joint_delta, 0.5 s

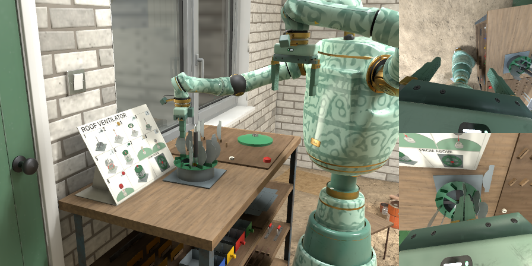R joints 68 28 -51 61 101 -125 -85, 585 -286 164, -1 -1 -100, -48 -88 1, 1. L joints 133 50 -105 102 -106 124 -147, 422 260 433, 0 0 -100, 43 -90 0, 110. Torso joints 407. Base. Camera 1010 1202 621, -30 -91 -28, -95 32 0

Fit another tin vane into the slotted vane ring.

R484539490564530494658521
